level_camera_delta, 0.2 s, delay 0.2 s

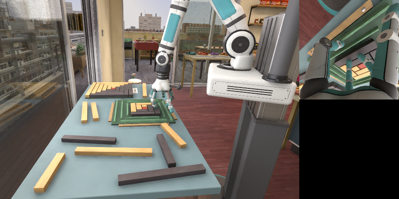R 72 380 920, -1 100 0, -99 -1 -12, 52, tips 0 -34 147, 109 -36 133, 20 28 146, -20 27 146, -108 -36 133. Base. Camera 424, 1 36 93, 100 -3 0

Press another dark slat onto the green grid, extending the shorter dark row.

R504523500500500500499t500500500i504499496m500500500r501500500l496499496 B500500500
